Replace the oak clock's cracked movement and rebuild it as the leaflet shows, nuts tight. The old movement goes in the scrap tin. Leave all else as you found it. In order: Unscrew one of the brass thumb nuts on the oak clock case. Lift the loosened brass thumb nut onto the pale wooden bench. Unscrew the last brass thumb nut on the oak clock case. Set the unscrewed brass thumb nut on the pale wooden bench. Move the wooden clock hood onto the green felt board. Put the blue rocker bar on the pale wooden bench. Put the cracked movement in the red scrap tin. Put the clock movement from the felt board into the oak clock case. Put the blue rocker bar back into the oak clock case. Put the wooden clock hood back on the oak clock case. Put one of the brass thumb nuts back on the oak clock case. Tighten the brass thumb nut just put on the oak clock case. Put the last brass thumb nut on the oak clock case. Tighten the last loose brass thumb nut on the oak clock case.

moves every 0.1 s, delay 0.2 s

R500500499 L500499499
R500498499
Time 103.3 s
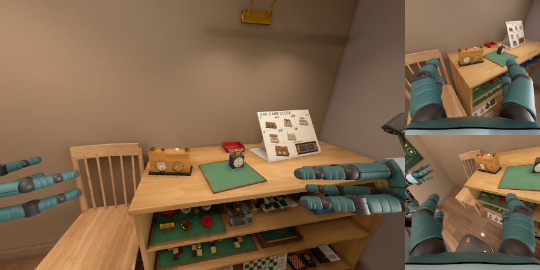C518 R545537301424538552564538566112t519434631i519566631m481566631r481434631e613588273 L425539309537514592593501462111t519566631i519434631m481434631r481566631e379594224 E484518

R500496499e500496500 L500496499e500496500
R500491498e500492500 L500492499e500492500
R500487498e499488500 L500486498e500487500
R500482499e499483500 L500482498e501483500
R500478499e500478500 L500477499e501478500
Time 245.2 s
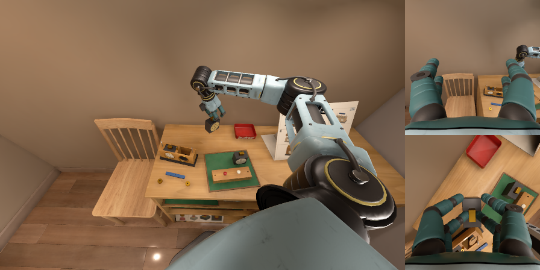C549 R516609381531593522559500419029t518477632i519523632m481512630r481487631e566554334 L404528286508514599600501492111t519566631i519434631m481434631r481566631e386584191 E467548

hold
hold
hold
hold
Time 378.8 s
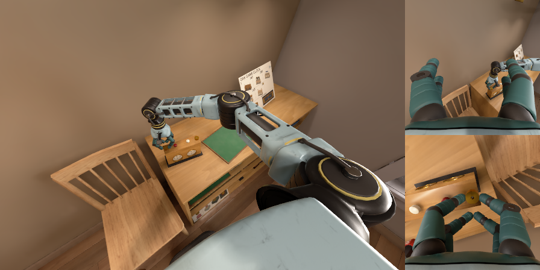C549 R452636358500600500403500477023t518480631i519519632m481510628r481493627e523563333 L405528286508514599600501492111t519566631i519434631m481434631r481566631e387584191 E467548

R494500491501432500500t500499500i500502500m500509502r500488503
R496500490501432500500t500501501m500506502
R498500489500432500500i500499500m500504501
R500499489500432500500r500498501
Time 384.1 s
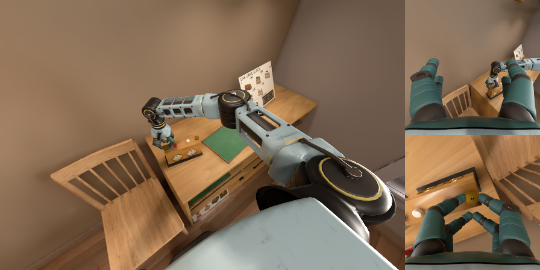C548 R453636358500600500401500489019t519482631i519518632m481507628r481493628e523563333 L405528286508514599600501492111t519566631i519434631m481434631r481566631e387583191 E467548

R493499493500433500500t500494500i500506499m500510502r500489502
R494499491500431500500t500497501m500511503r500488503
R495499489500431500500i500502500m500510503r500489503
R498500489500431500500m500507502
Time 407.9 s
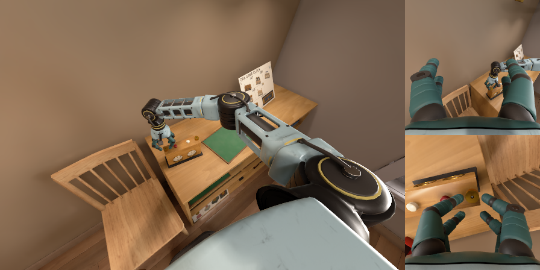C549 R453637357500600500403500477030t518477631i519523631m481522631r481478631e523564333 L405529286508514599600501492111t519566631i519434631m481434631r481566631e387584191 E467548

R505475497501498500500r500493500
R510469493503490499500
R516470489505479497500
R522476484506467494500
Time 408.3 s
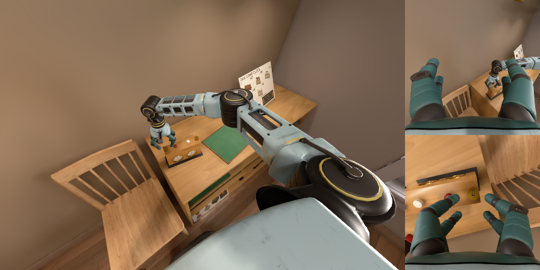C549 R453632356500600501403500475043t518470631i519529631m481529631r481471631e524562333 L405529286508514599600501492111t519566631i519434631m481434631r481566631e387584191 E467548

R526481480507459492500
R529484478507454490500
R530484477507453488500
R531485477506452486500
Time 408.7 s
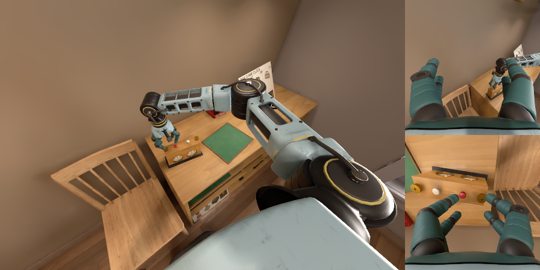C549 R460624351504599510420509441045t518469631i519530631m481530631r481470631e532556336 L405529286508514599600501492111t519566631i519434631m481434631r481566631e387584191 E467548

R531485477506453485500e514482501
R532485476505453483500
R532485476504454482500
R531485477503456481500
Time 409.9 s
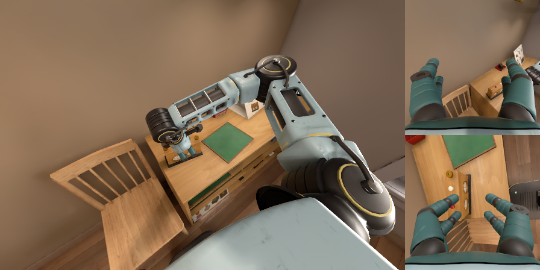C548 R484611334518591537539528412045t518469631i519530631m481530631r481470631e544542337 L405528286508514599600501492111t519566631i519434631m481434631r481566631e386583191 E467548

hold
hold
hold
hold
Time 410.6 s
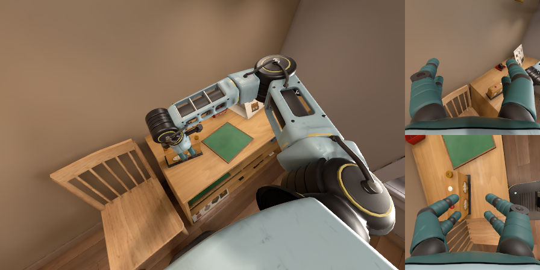C548 R484610334518591537539528412045t518469631i519530631m481530631r481470631e544542337 L405528286508514599600501492111t519566631i519434631m481434631r481566631e386583191 E467548

done
